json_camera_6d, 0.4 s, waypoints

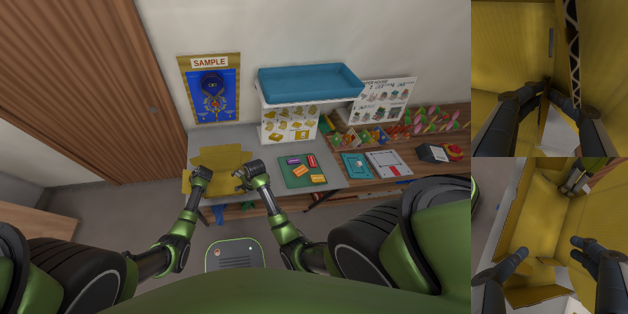R 14 131 877, -44 8 89, -46 -87 -15, 65, tips 0 -42 146, 12 40 147, -12 40 147. L -196 147 993, 14 23 96, -98 16 10, 0, tips 0 3 142, 12 -10 147, -12 -10 146. Base. Head -6 57. Camera 1725, 0 -54 -84
{"right": {"position": [0.014, 0.131, 0.877], "rotation": [-0.768, 0.479, -0.426, -0.463, -0.874, -0.149], "gripper": 0.065, "thumb": [0.000, -0.042, 0.146], "index": [0.012, 0.040, 0.147], "middle": [-0.012, 0.040, 0.147]}, "left": {"position": [-0.196, 0.147, 0.993], "rotation": [0.131, 0.960, -0.249, -0.982, 0.160, 0.101], "gripper": 0.000, "thumb": [0.000, 0.003, 0.142], "index": [0.012, -0.010, 0.147], "middle": [-0.012, -0.010, 0.146]}, "base": [0.000, 0.000, 0.000], "head": [-0.100, 1.000]}

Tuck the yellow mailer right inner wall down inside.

{"right": {"position": [0.071, 0.142, 0.870], "rotation": [-0.911, 0.185, -0.368, -0.166, -0.983, -0.083], "gripper": 0.065, "thumb": [0.000, -0.041, 0.146], "index": [0.012, 0.040, 0.146], "middle": [-0.012, 0.040, 0.146]}, "left": {"position": [-0.196, 0.152, 0.997], "rotation": [0.130, 0.956, -0.264, -0.982, 0.160, 0.099], "gripper": 0.000, "thumb": [0.000, -0.016, 0.132], "index": [0.012, 0.020, 0.127], "middle": [-0.012, 0.016, 0.133]}, "base": [0.000, 0.000, 0.000], "head": [-0.098, 1.000]}
